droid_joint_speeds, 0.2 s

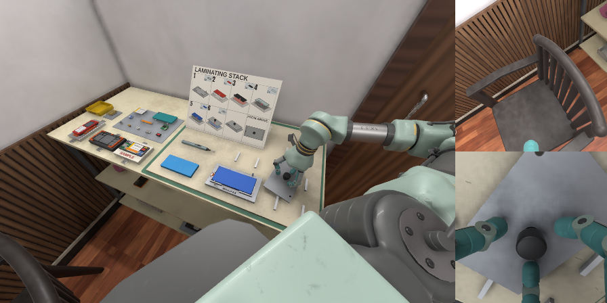R joints 107 100 -124 131 -128 87 -25, 276 -442 44, 9 7 -99, -84 -54 -11, 49, tips 0 -33 147, 28 16 147, -28 16 146. L joints 119 1 81 142 56 138 101, 353 488 336, 79 20 -58, 35 -92 16, 142, tips 0 82 147, 71 -41 147, -71 -41 147. Torso joints 382. Base. Head -33 47. Camera 90 -46 577, 57 -38 -73, -55 -83 0

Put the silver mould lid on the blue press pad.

[0.07, 0.00, -0.10, -0.01, -0.02, -0.03, 0.02, 0.66, 0.000, 0.000, 0.000, 0.000, 0.000, 0.000, 0.000, 0.000, 0.000, 0.00, 0.01, 0.02, 0.01, 0.01, 0.00, -0.02, 0.00, 0.000, 0.000, 0.000, 0.000, 0.000, 0.000, 0.000, 0.000, 0.000, 0.006, 0.000, 0.000, 0.00, 0.00, 0.00]
